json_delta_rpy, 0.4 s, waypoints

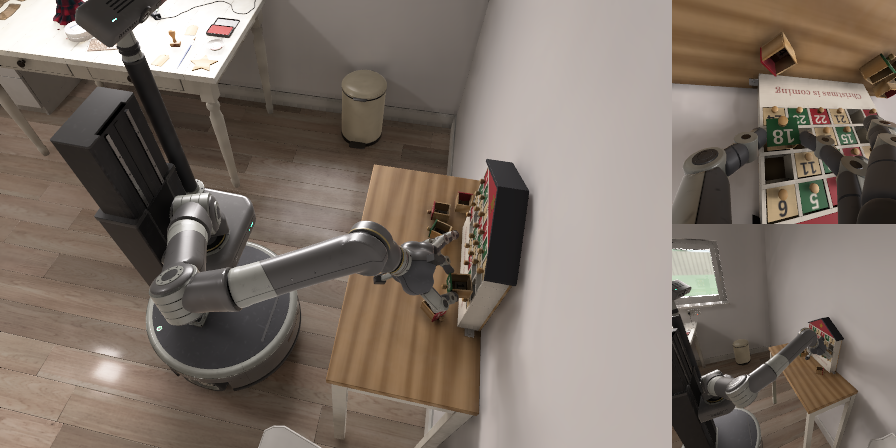R 762 -106 173, 67 28 -69, -24 96 15, 41, tips 0 -34 176, 30 108 169, 0 30 178, -30 108 169. Base. Camera 627 -616 1050, -14 56 -81, 97 24 -1

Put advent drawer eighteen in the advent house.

{"arm": {"position": {"x": 16.8, "y": -2.1, "z": -1.8}, "rotation": {"roll": -0.5, "pitch": 0.1, "yaw": -2.4}, "grip": 0.17, "thumb": {"thumb_x": 0.0, "thumb_y": 3.0, "thumb_z": -1.0}, "index": {"index_x": 0.0, "index_y": 3.3, "index_z": -2.4}, "middle": {"middle_x": 0.0, "middle_y": -4.0, "middle_z": -1.0}, "ring": {"ring_x": 0.0, "ring_y": 3.5, "ring_z": -2.3}}, "base": {"forward": -0.1, "left": 0.0, "turn_left": 0.0}}
